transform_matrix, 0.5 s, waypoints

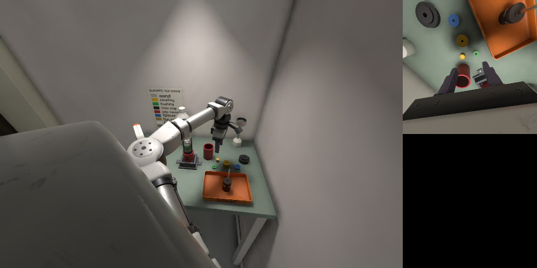R 662 381 1032, -1 1 -100, -91 -41 1, 57. Base. Head 46 35. Camera 231 63 1480, 57 59 -57, 72 -69 0
matrix: 0.410 -0.912 -0.014 0.662 -0.912 -0.410 0.009 0.381 -0.014 0.009 -1.000 1.032; gripper: 0.057
base: 0.000 0.000 0.000
head: 0.805 0.610

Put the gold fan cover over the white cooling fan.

matrix: 0.276 -0.961 -0.011 0.694 -0.961 -0.276 0.005 0.342 -0.007 0.009 -1.000 0.943
